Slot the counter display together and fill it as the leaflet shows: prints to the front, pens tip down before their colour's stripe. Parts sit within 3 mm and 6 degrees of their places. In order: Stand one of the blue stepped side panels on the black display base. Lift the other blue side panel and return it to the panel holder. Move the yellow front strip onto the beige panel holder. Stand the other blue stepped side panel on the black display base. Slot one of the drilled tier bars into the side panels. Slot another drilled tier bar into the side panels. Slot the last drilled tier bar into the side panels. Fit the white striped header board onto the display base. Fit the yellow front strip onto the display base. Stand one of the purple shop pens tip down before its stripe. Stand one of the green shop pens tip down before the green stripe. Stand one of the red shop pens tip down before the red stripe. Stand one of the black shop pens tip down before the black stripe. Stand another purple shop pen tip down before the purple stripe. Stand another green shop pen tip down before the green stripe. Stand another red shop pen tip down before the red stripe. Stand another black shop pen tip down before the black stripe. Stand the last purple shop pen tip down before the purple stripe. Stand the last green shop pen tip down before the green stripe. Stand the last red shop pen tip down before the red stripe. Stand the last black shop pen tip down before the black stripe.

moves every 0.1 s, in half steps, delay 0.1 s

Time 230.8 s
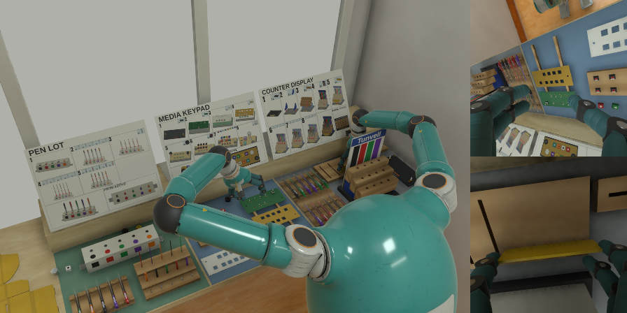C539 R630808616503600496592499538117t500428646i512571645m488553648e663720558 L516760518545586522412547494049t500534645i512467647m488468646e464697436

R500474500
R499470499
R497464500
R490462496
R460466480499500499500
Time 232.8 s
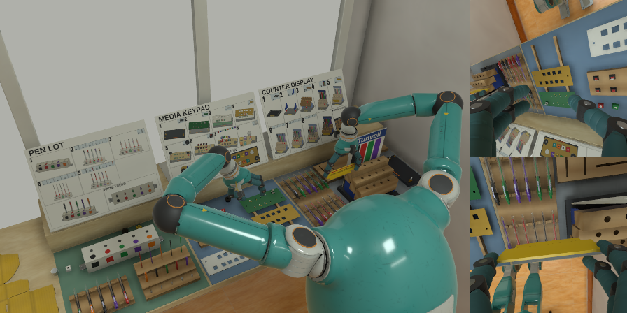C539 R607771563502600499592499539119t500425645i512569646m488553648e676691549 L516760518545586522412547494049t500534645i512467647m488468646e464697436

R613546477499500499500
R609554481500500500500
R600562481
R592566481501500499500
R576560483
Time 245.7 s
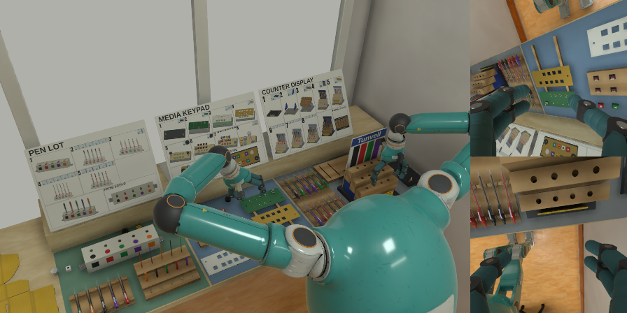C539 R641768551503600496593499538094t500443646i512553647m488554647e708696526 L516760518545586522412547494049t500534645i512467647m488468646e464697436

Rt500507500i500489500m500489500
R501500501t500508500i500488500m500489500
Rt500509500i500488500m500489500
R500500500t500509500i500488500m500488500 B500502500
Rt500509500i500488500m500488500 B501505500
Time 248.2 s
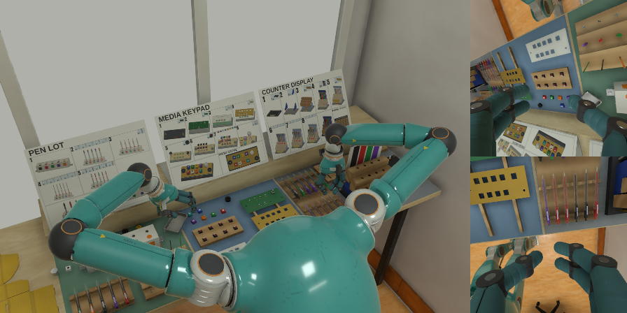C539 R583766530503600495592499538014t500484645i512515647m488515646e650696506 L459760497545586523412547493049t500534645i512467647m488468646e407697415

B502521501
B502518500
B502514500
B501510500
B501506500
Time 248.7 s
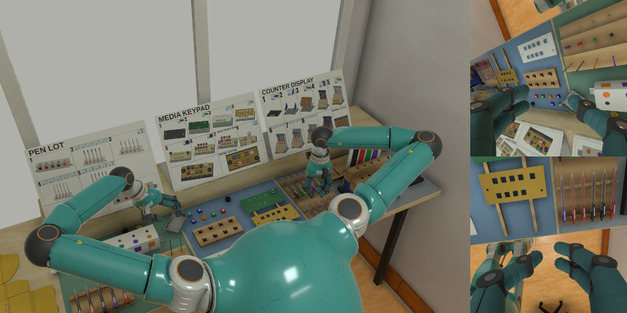C539 R572766527503600496592499538014t500484645i512515647m488515646e639696502 L448760493545586523412547493049t500534645i512467647m488468646e396697411

hold
hold
hold
R499500499
R494500497499504501500
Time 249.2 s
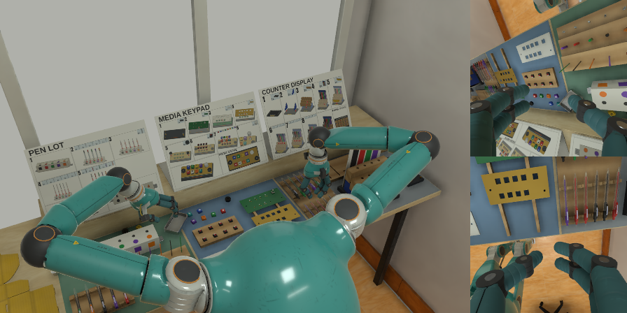C539 R571766526503600495592499538014t500484645i512515647m488515646e638696502 L447760493545587523412547493049t500534645i512467647m488468646e395697411

R489502494496508504500
R484504490493512507500
R477504486489516511500
R470504482485520513500
R463502478482526513500
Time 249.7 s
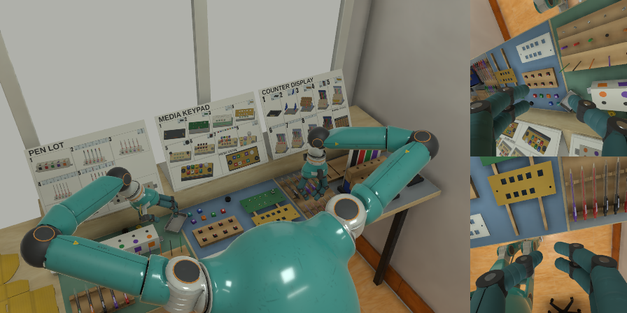C539 R567767524497599490595506530014t500484645i512515647m488515646e637696503 L447760493545586523412547493049t500534645i512467647m488468646e395697411

R456500476480532514500
R450498476476538516500
R446496478472544517500
R439492479468548519500
R433486482463554517500e487494510
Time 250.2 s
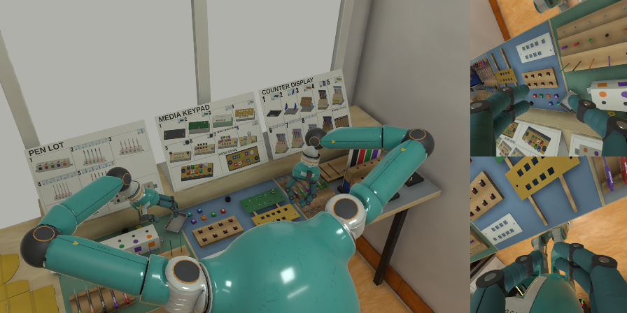C539 R554767517477594473597522494014t500484645i512515647m488515646e635697505 L447760493545587523412547493049t500534645i512467647m488468646e395697411

R431480488459560516500e487492510
R429476498455564514500e489498511
R428474507449570512500e486502514
R427472520443574509500e485500516
R428474533439578507500e486500514
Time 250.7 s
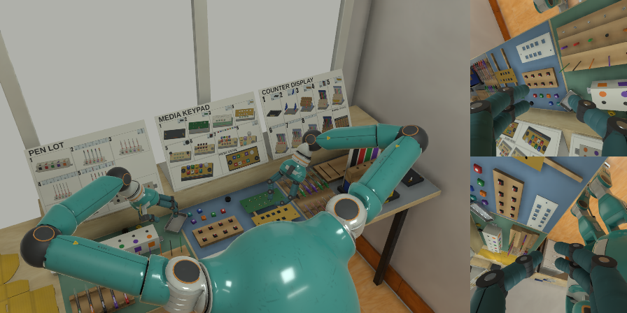C539 R533760514445574461572518433014t500484645i512515647m488515646e631696509 L447760493545586523412547493049t500534645i512467647m488468646e395697411

R432474551435584506500e487500513
R441480565429586503500e487500513
R452486577424590503500e486498511
R464494582418592503500
R481496579415588503500
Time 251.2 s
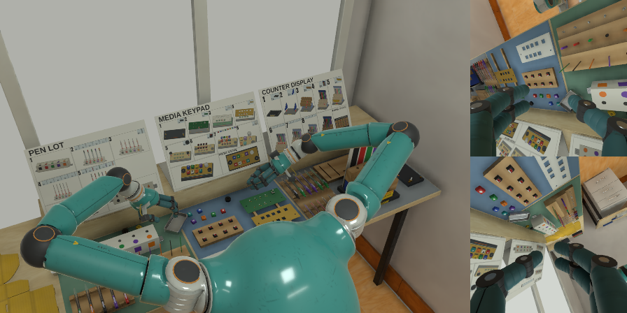C539 R515754530416550478502461408014t500484645i512515647m488515646e626695513 L447760493545587523412547493049t500534645i512467647m488468646e395697411

R498500568411584505500
R507498558410580509500
R516492555414578513500
R516484561441570514500
R510476564487550504500
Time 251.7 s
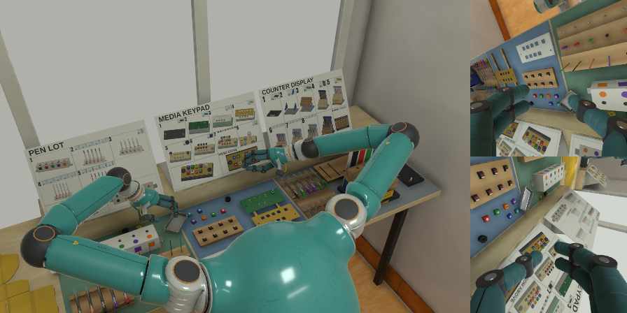C539 R514752550409540512459410488014t500484645i512515647m488515646e628696513 L447760493545586523412547493049t500534645i512467647m488468646e395697411

R505476558521526490500e499500501
R499476547537510480500e494500506
R500484537538504473500e493502507
R503490528535500470500e490498507
R502490521534494469500e490496507
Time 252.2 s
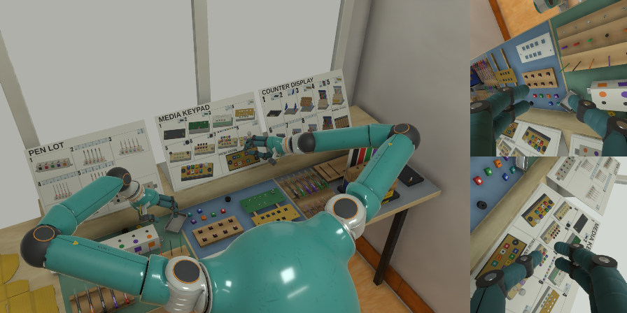C539 R515747564418542538451413490014t500484645i512515647m488515646e628697513 L446760493545586523412547493049t500534645i512467647m488468646e395697411

R503492517532492467500e490496507
R503498511528490466500e489498509
R503498506524486465500e492502509
R503502500522484463500
R504502496521482465500e490498507
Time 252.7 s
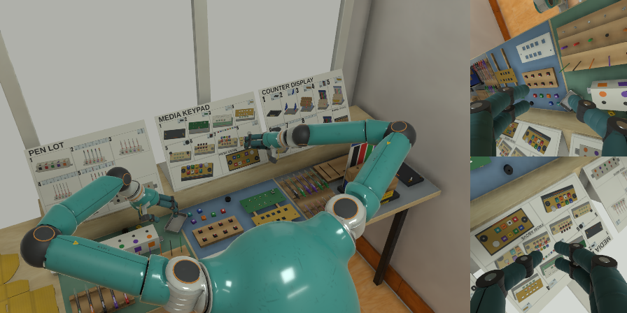C539 R516746569431555547428442461014t500484645i512515647m488515646e625697515 L447760493545586523412547493049t500534645i512467647m488468646e395697411

R506502491517480466500
R511510489513480465500e492500509
R517514489508480463500e493502507
R528528489498484462500e492502509
R545542488487490459500e493504507
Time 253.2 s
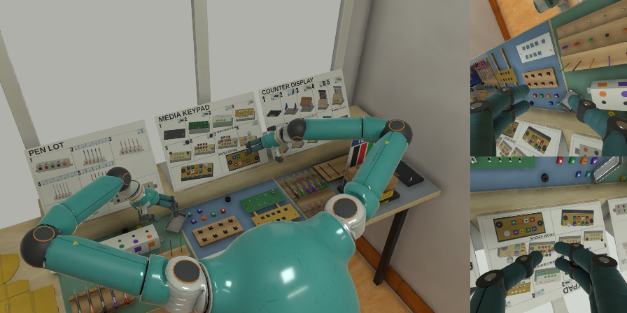C539 R519748566443569545423476441014t500484645i512515647m488515646e623696517 L447760493545586523412547493049t500534645i512467647m488468646e395697411

R562550488477498461500e496506504
R568552486473504465500e496506504
R568548483472510469500e500506503
R566546478470512473500
R561538476470512476500
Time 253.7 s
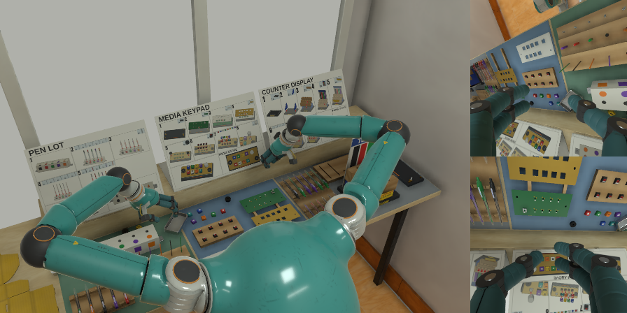C539 R536762562471592527418491443014t500484645i512515647m488515646e622698518 L447760493545586523412547493049t500534645i512467647m488468646e395697411

R554528477473510479500
R547524479476508482500
R539518480479508485500
R530512481483506489500
R523508486486504492500
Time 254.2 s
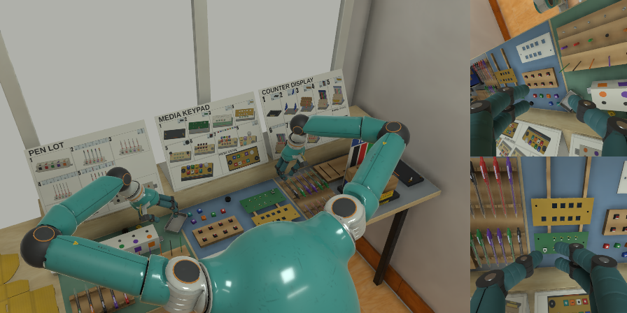C539 R551770555490599505412494452014t500484645i512515647m488515646e622699518 L447760493545586523412547493049t500534645i512467647m488468646e395697411

R517506489490504493500
R510504493
R503502497499500499500
hold
hold
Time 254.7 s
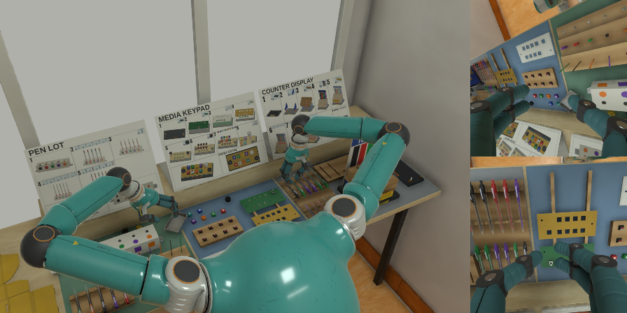C539 R555772553495600498411495455014t500484645i512515647m488515646e622700518 L447760493545586523412547493049t500534645i512467647m488468646e395697411

hold
R516526535
R531554571
R537564582
R536562580
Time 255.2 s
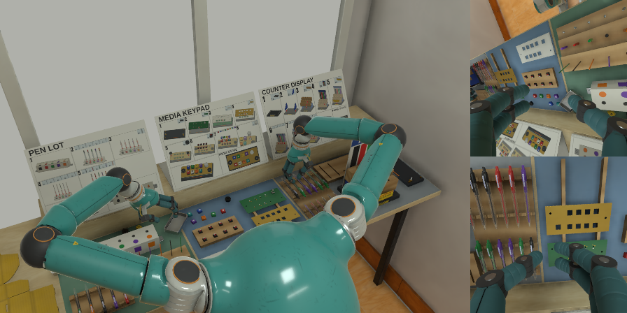C539 R558777560495600497411495455014t500484645i512515647m488515646e621702520 L446760493545586523412547493049t500534645i512467647m488468646e395697411

R536560580
R536560580501500499500
R536562580
R533558575
R520534545
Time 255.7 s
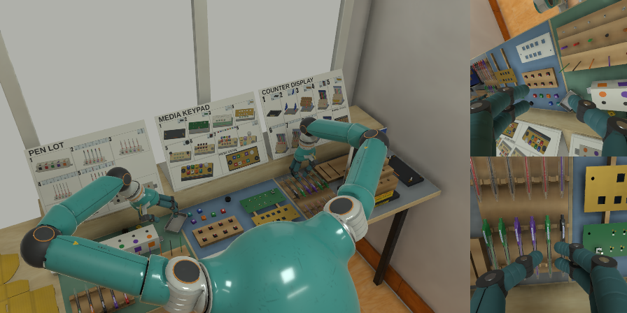C539 R569796585495600497411494455014t500484645i512515647m488515646e613713527 L447760493545587523412547493049t500534645i512467647m488468646e395697411

R506510514
hold
hold
R503514503
R504530504
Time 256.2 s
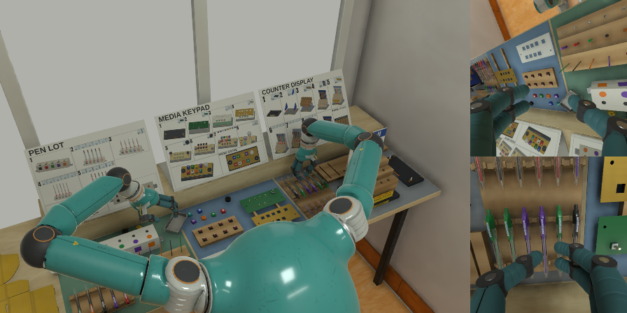C539 R571799589495600498411495455014t500484645i512515647m488515646e609717529 L447760493545586523412547493049t500534645i512467647m488468646e395697411

R504536501
R503532503e492510503
R503530503
R503526503
R503526500
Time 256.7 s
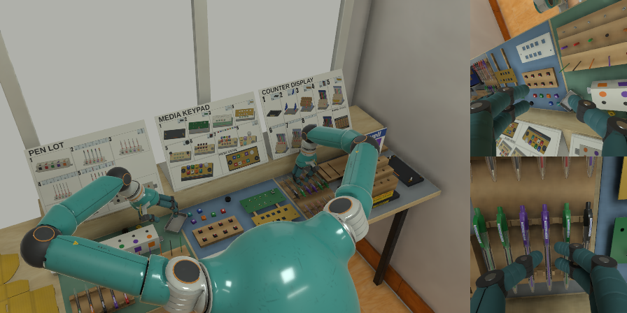C539 R572809589495600497411495455014t500484645i512515647m488515646e607721530 L447760493545586523412547493049t500534645i512467647m488468646e395697411

R500520500
R500512500
hold
hold
Rt500502501i500497500m500498501
Rt500503501i500495500m500497501
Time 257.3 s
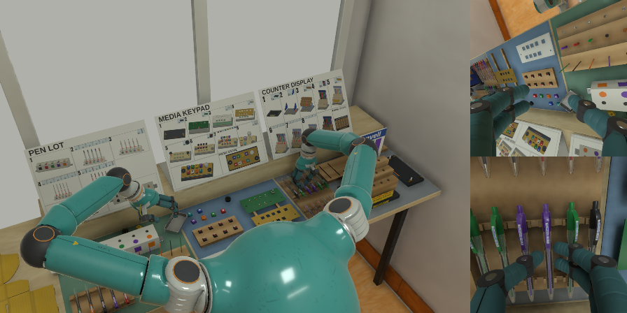C539 R572812590495600498411495455012t500485645i512514646m488514646e607723530 L447760493545586523412547493049t500534645i512467647m488468646e395697411

Rt500504500m500496500
Rt500501500i500499500m500495500
Rt500503499i500498499m500499499
Rt500506497i500495498m500496498
Rt500510496i500493497m500494497
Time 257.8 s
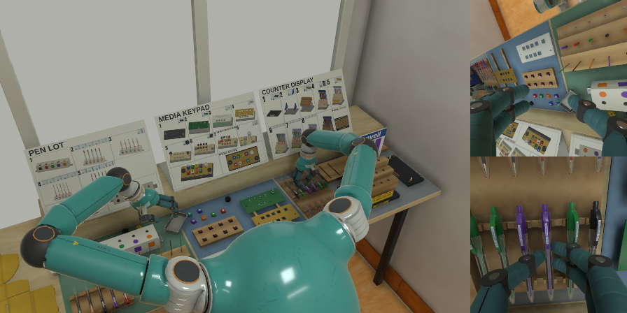C539 R572812589495600498411495455007t500487646i512511647m488512647e607723530 L447760493545586523412547493049t500534645i512467647m488468646e395697411

Rt500510496i500493497
hold
Ri500493497m500493497
hold
hold
R500482500
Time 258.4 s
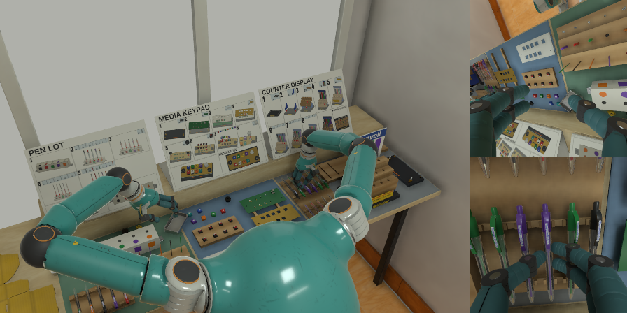C539 R572812589495600498411495455005t500488645i512511646m488511646e607723530 L447760493545586523412547493049t500534645i512467647m488468646e395697411

R503460497501498499500
R513444487508488497500
R530438473516474496500
R549428462525460491500
R563420453532448487500
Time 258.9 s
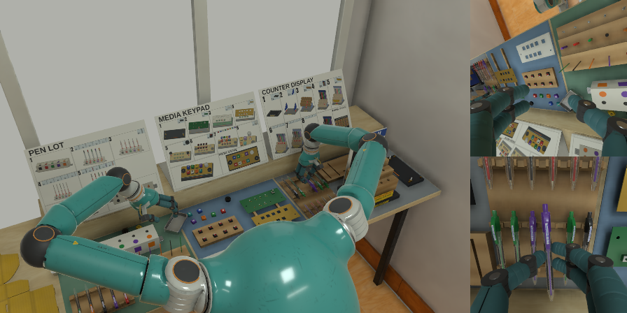C539 R575801587498600504416500446005t500488645i512511646m488511646e615715526 L446760493545586523412547493049t500534645i512467647m488468646e395697411

R570420454535442481500
R573424460535438476500
R573432469535438470500
R572436478535440464500
R572444487535444459500
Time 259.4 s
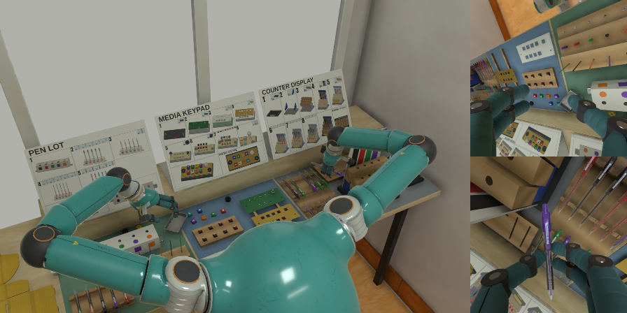C539 R595779577505592539459538417005t500488645i512511646m488511646e640701501 L447760493545586523412547493049t500534645i512467647m488468646e395697411

R572450493534446455500
R571458497532450450500e531488423
R569464501532454448500e524492433
R565470505531456443500e515492445
R565474508531460438500e510490459
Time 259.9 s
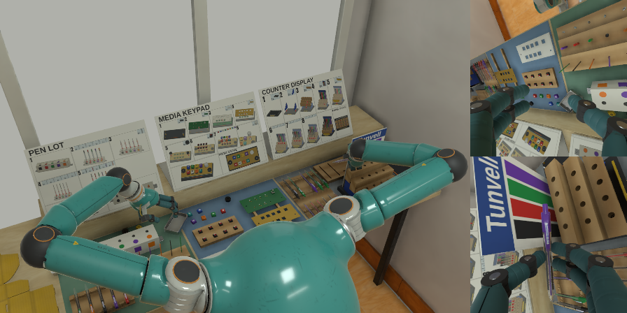C539 R615765576514569572525568431005t500488645i512511646m488511646e650696480 L447760493545586523412547493049t500534645i512467647m488468646e395697411

R561482512531466435500e506496475
R559484514529470433500e504500487
R558492515528474432500e500506506
R555492518529478428500e497506520
R548500520528484426500e490516547
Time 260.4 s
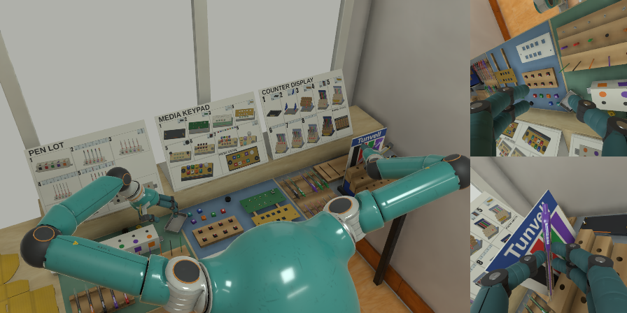C539 R633760580520534592580548465005t500488645i512511646m488511646e651695474 L446760493545586523412547493049t500534645i512467647m488468646e395697411

R543504525528490429500e486520562
R536508532521494445500
R528516539513498465500
R521518544507500482500
R513518544
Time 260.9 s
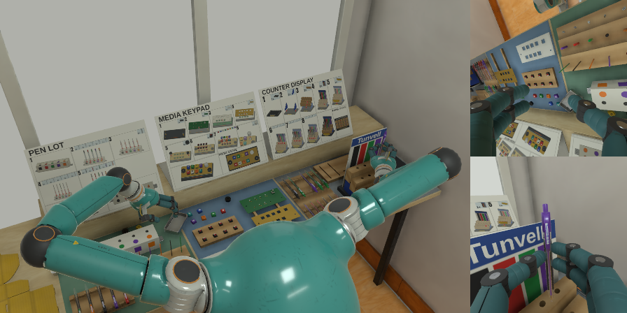C539 R644761588522502598598502478005t500488645i512511646m488511646e648700488 L447760493545587523412547493049t500534645i512467647m488468646e395697411

R507512527
R503504508
hold
hold
hold
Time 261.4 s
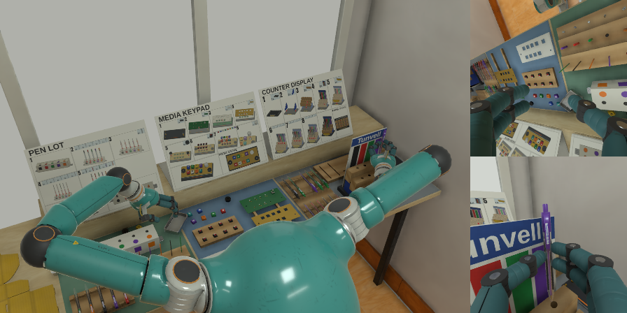C539 R646764594522500598598500478005t500488645i512511646m488511646e645703494 L447760493545586523412547493049t500534645i512467647m488468646e395697411

R501504501
R504508501501500501500
R507510501
R506510500
R503510500
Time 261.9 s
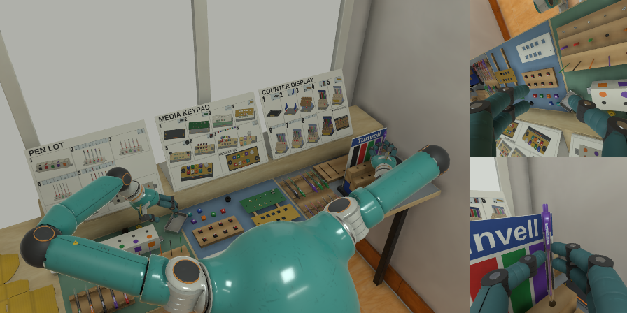C539 R647765594522500598598501478005t500488645i512511646m488511646e645704495 L447760493545586523412547493049t500534645i512467647m488468646e395697411

R503510500
R500510500
R500512500
R500512500
R500510503
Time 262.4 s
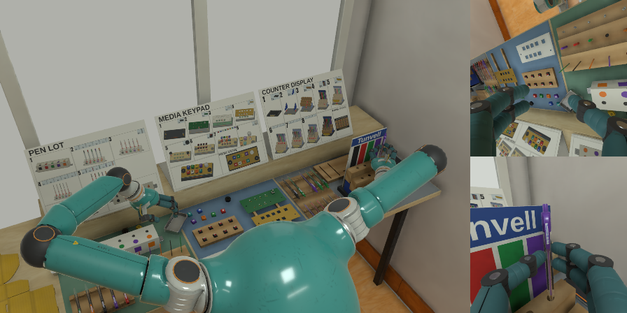C539 R647769594522500598598501478005t500488645i512511646m488511646e644705497 L447760493545586523412547493049t500534645i512467647m488468646e395697411

R500510503
R501510504
R501510504
R500512503
R499510499
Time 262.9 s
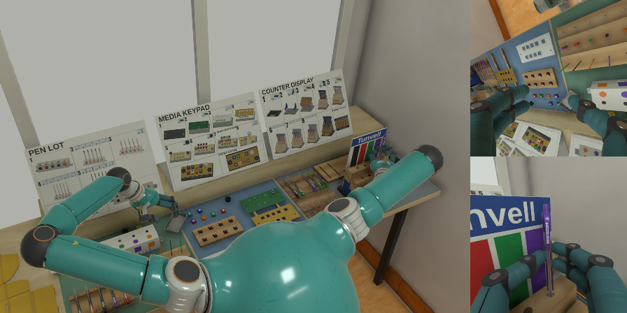C539 R648771595522500598598501478005t500488645i512511646m488511646e643707500 L447760493545586523412547493049t500534645i512467647m488468646e395697411

R499504493501500501500
R497502489
hold
R501502501
R503502508
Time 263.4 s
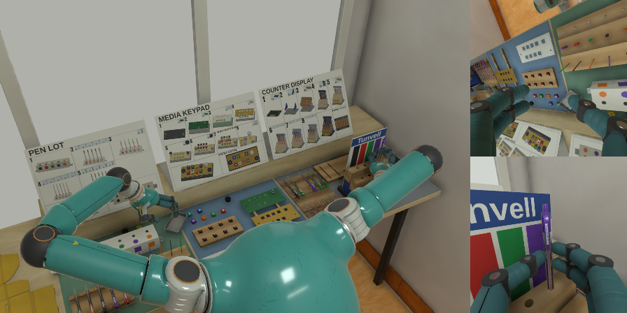C539 R647772593522499598598502478005t500488645i512511646m488511646e643708500 L447760493545586523412547493049t500534645i512467647m488468646e395697411

R501502510
R500502503
R497502494
R499504490
R500504494
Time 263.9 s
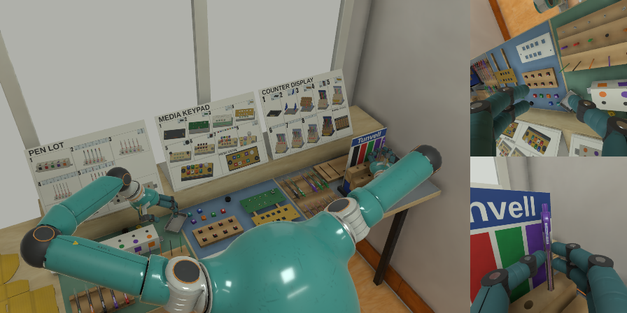C539 R647773594522499598598502478005t500488645i512511646m488511646e642708501 L446760493545586523412547493049t500534645i512467647m488468646e395697411

R500504503
R503504508
R503506508
R500510503
R500502500500500500500
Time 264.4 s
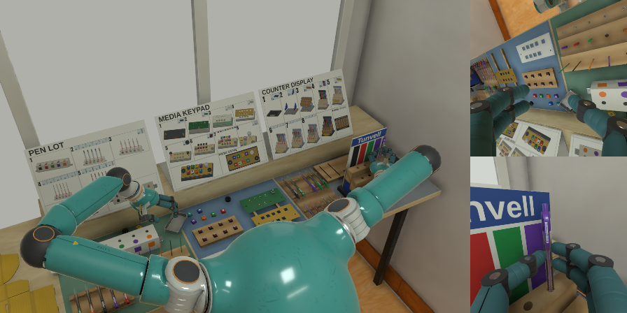C539 R648773595522499598598502478005t500488645i512511646m488511646e642709501 L446760493545586523412547493049t500534645i512467647m488468646e395697411

R500502503
R501502504
hold
Ri500492497m500494498
hold
R499504501497500500500
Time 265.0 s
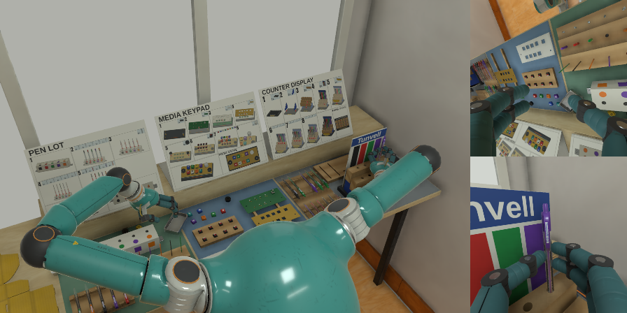C539 R648773595522499597597502478005t500488645i512511646m488511646e642709501 L446760493545586523412547493049t500534645i512467647m488468646e395697411

R499502501
R497500497
R496502499
R493502501
R497502500
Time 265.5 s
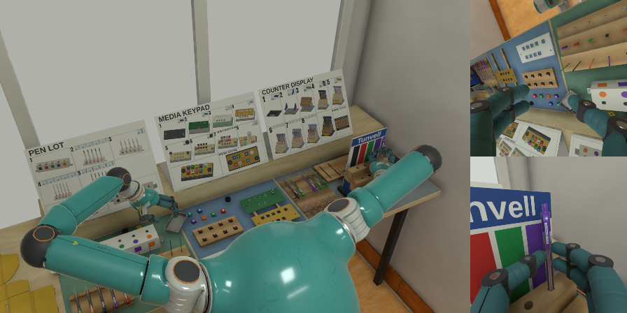C539 R647773594522500597597501478006t500488645i512511646m488511646e642708501 L447760493545586523412547493049t500534645i512467647m488468646e395697411

R504502496
R510504493
R507504499
R503504506
R499506510
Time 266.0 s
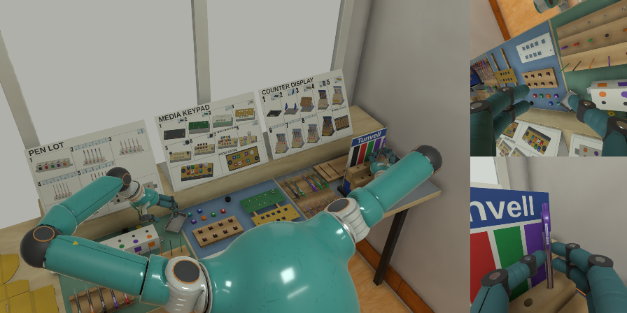C539 R648773594522499598597501478005t500488645i512511646m488511646e642708501 L446760493545586523412547493049t500534645i512467647m488468646e395697411

R496506507
R494506500
R501502501500500500500
hold
hold
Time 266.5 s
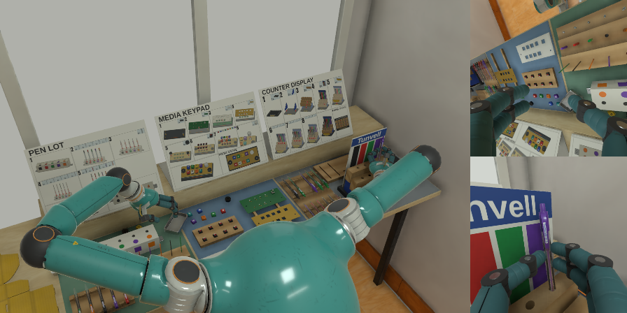C539 R647773595522499597597501478006t500488645i512510646m488512646e642709501 L446760493545586523412547493049t500534645i512467647m488468646e395697411

R500502500
hold
hold
hold
R500500497
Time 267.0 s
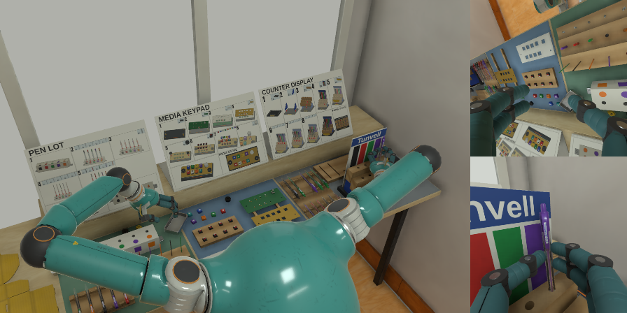C539 R648773595522499597597501478006t500488645i512510646m488512646e642709501 L446760493545586523412547493049t500534645i512467647m488468646e395697411

R499500496
R493500499
R493500501
R499502501
R506502500
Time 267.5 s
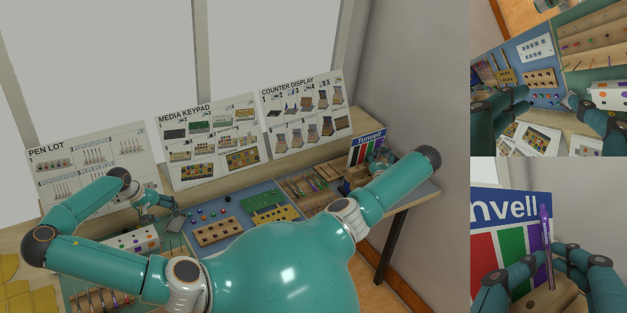C539 R647773594522499597597501478006t500488645i512510646m488512646e642708501 L447760493545586523412547493049t500534645i512467647m488468646e395697411

R511502497
R510500496
R501500499
R494502503
R490502504
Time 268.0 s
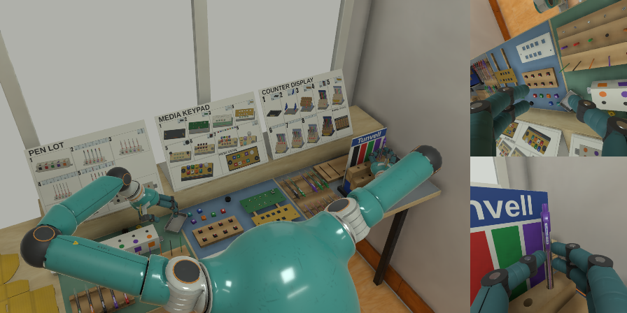C539 R648773594522499597597501478005t500488645i512511646m488511646e642708501 L447760493545586523412547493049t500534645i512467647m488468646e395697411

R490502504
R497502500
R506502497
R511502497
R510502499
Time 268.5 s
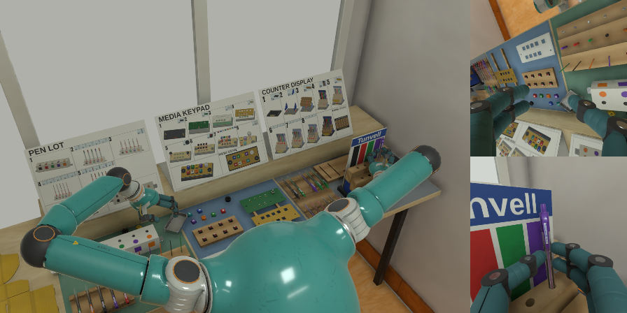C539 R647774594522499597597501478006t500488645i512511646m488512646e642709501 L447760493545586523412547493049t500534645i512467647m488468646e395697411

R503502500
R494502500
R490502501
R490502504
R499502501
